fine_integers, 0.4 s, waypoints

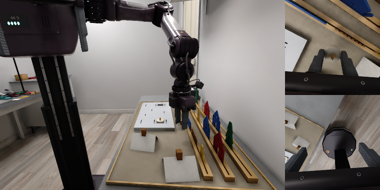R 439 69 378, 0 0 -100, 0 -100 0, 110. L 361 445 83, 0 0 -100, 99 -14 0, 34. Base. Camera 739 104 349, -87 41 -27, 45 89 -7
43862,6894,37778,31393,2,-39,11000,36117,44450,8340,23744,20548,58,3443,0,0,0

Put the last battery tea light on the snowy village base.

43811,6887,37801,31404,-1,-12,11000,28217,47398,9942,21024,23388,25,3234,-1,-10,-11
